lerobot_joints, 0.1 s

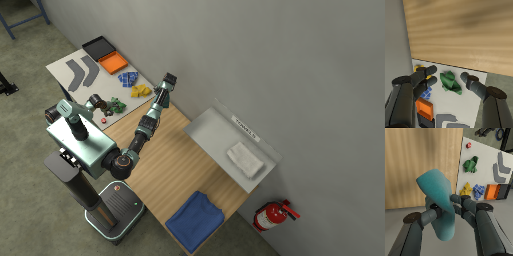R joints 70 -19 39 15 -103 -69, 664 38 471, 0 37 -93, 0 93 37, 3, tips 0 -9 142, 12 11 145, -12 12 146. L joints -11 18 130 19 -92 3, 429 266 289, 41 -7 -91, -89 16 -42, 44, tips 0 31 146, 12 -30 147, -12 -30 147. Torso joints 939. Base. Camera -179 -709 1944, 45 24 -86, 60 -79 10
{"right_j1.pos": 69.6, "right_j2.pos": -18.6, "right_j3.pos": 39.5, "right_j4.pos": 14.9, "right_j5.pos": -102.9, "right_j6.pos": -68.7, "right_grip.pos": 2, "right_thumb_x.pos": 0.0, "right_thumb_y.pos": -8.9, "right_thumb_z.pos": 142.5, "right_index_x.pos": 11.5, "right_index_y.pos": 10.8, "right_index_z.pos": 145.3, "right_middle_x.pos": -11.5, "right_middle_y.pos": 11.6, "right_middle_z.pos": 145.6, "left_j1.pos": -11.1, "left_j2.pos": 18.5, "left_j3.pos": 130.4, "left_j4.pos": 19.0, "left_j5.pos": -92.3, "left_j6.pos": 2.9, "left_grip.pos": 35, "left_thumb_x.pos": 0.0, "left_thumb_y.pos": 31.2, "left_thumb_z.pos": 145.7, "left_index_x.pos": 11.5, "left_index_y.pos": -30.4, "left_index_z.pos": 146.8, "left_middle_x.pos": -11.5, "left_middle_y.pos": -30.2, "left_middle_z.pos": 146.5, "t1.pos": 939.0, "forward.pos": 0.0, "left.pos": 0.0, "turn_left.pos": 0.0}

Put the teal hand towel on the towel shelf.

{"right_j1.pos": 69.3, "right_j2.pos": -18.7, "right_j3.pos": 40.2, "right_j4.pos": 14.7, "right_j5.pos": -103.3, "right_j6.pos": -68.3, "right_grip.pos": 0, "right_thumb_x.pos": 0.0, "right_thumb_y.pos": 16.7, "right_thumb_z.pos": 126.4, "right_index_x.pos": 11.5, "right_index_y.pos": -11.3, "right_index_z.pos": 134.2, "right_middle_x.pos": -11.5, "right_middle_y.pos": -11.0, "right_middle_z.pos": 134.1, "left_j1.pos": -11.4, "left_j2.pos": 19.0, "left_j3.pos": 130.6, "left_j4.pos": 19.4, "left_j5.pos": -91.9, "left_j6.pos": 3.3, "left_grip.pos": 35, "left_thumb_x.pos": 0.0, "left_thumb_y.pos": 31.3, "left_thumb_z.pos": 145.7, "left_index_x.pos": 11.5, "left_index_y.pos": -30.1, "left_index_z.pos": 146.7, "left_middle_x.pos": -11.5, "left_middle_y.pos": -30.1, "left_middle_z.pos": 146.5, "t1.pos": 939.0, "forward.pos": 39.3, "left.pos": -40.8, "turn_left.pos": -3.1}
